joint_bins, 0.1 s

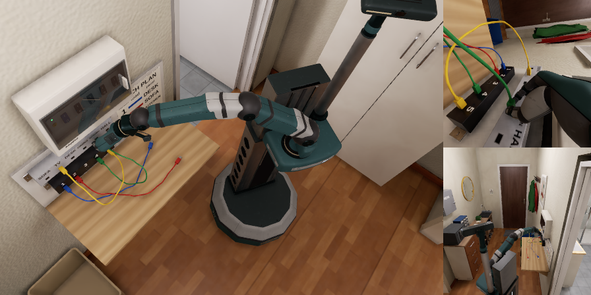R joints 103 48 55 24 -59, -138 -771 250, -61 -32 -73, 50 -86 -4, 3, tips 18 34 124, 17 58 125, 7 45 63. Torso joints 614. Base. Camera 561 -678 1373, -42 26 -87, 35 93 11

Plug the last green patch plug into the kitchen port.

129 129 126 129 128 0 128 128 128 128 128 128 128 128 128 128 128 128 128
